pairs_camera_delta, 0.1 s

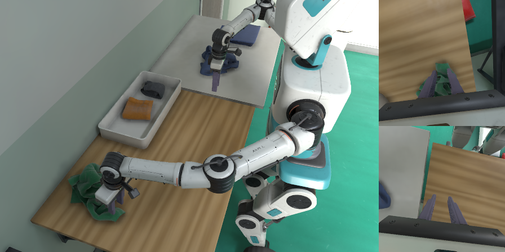R 127 -194 1435, -2 71 71, -27 67 -69, 38. L -258 280 1033, -16 65 74, -48 61 -63, 34. Base. Camera 1788, 3 -71 -70

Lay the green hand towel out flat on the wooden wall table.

R: position x=+0 y=+0 z=+0 | L: position x=+0 y=+1 z=+1 rotation rx=+0.0 ry=-0.2 rz=+0.2 | base forward=+0 left=+0 turn_left=+0.0
